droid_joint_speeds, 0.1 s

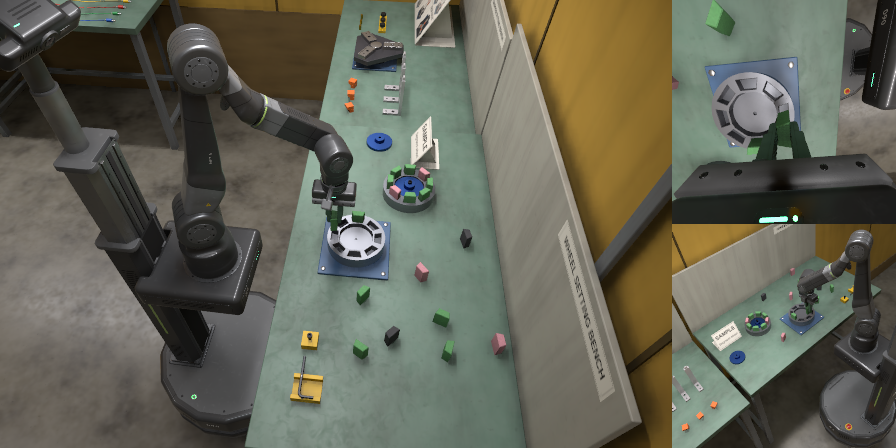R joints -27 19 109 0 51 117, 399 100 994, 0 0 -100, -100 -2 0, 17. Torso joints 478. Base. Camera 508 -704 1949, -8 63 -77, 99 13 0

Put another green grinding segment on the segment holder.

[-0.02, 0.20, 0.08, 0.00, -0.28, 0.02, 1.00, 0.000, 0.000, 0.000, 0.00]
